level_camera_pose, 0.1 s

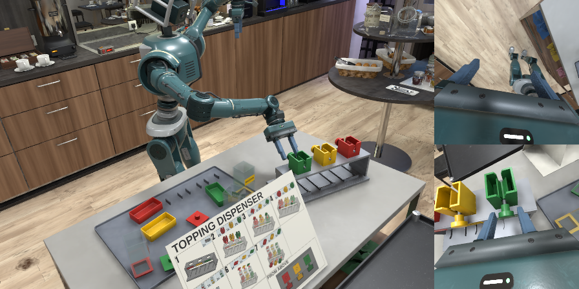R 227 688 1082, 30 67 -68, -91 0 -41, 44. L 84 401 1797, 0 100 0, -18 0 -98, 110. Base. Camera 831, -3 50 86, 100 6 0
R557672520530567432409500459044 L521600699500600500482500402110 B500500500

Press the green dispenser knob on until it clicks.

R555666524529567432408500460044
